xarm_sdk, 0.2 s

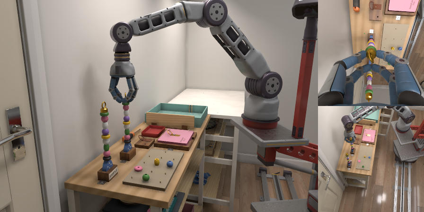R 943 150 1036, 0 0 -100, -94 33 0, 19, tips 18 -17 146, 18 18 146, -18 8 143, -18 -7 143. Base. Camera 899 1130 1243, -9 -97 -24, -100 10 -1
arm.set_servo_cartesian([942.8, 150.3, 1035.6, 180.0, 0.3, -109.5])
arm.set_gripper_position(125)
arm.move_thumb(18.1, -16.6, 146.3)
arm.move_index(18.4, 18.0, 146.1)
arm.move_middle(-18.4, 7.5, 142.9)
arm.move_ring(-18.4, -7.3, 143.0)
base.move(0.0, 0.0, 0.0)

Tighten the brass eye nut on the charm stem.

arm.set_servo_cartesian([949.2, 145.0, 1035.7, 180.0, 0.3, -135.6])
arm.set_gripper_position(27)
arm.move_thumb(18.1, -9.2, 144.1)
arm.move_index(18.4, 7.1, 142.5)
arm.move_middle(-18.4, 6.0, 142.7)
arm.move_ring(-18.4, -5.9, 142.9)
base.move(0.1, 0.1, 0.0)
